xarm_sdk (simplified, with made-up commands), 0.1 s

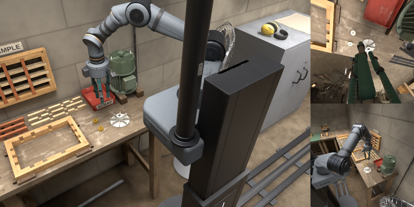R 502 180 161, 1 1 -100, 87 -49 1, 43. Base. Camera -424 538 915, 63 -45 -64, -58 -81 1
arm.set_servo_cartesian([501.7, 179.5, 160.9, 179.7, -0.6, 60.7])
arm.set_gripper_position(285)
base.move(0.0, 0.0, 0.0)

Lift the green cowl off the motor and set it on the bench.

arm.set_servo_cartesian([529.9, 145.5, 201.3, 179.5, -0.5, 49.7])
